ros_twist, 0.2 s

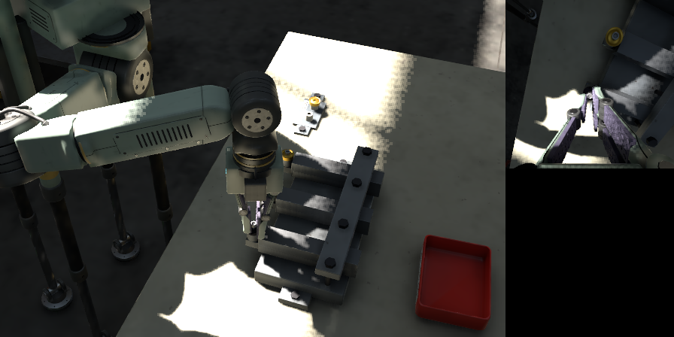R 649 -53 91, 0 -1 -100, 69 73 0, 8. Base. Camera 1134 -553 895, -50 51 -70, 72 70 0

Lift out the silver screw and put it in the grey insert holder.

twist: {linear: {x: 0.006, y: 0.011, z: 0.000}, angular: {x: 0.00, y: -0.01, z: 1.97}}
gripper: {position: 0.000}
cmd_vel: {linear: {x: 0.000, y: 0.000}, angular: {z: 0.00}}
